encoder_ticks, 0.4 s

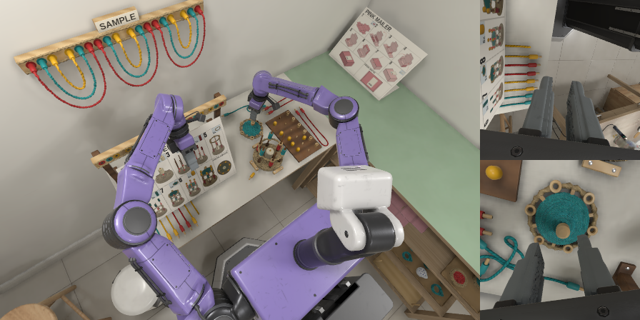R joints 102 42 58 66 -47 -86 19, 611 -345 124, -1 0 -100, -42 91 0, 38. L joints 119 14 62 71 98 130 -90, 471 68 312, -50 1 -87, -87 2 50, 19. Torso joints 780. Base. Camera 123 215 1096, 31 -33 -89, -59 -80 9
3205,2529,2709,2804,1519,1067,2267,38,3404,2208,2748,2851,3165,3523,1021,19,780,0,0,2048

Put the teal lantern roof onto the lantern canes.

3188,2522,2708,2796,1507,1090,2257,35,3403,2207,2748,2850,3165,3524,1021,19,780,0,0,2048
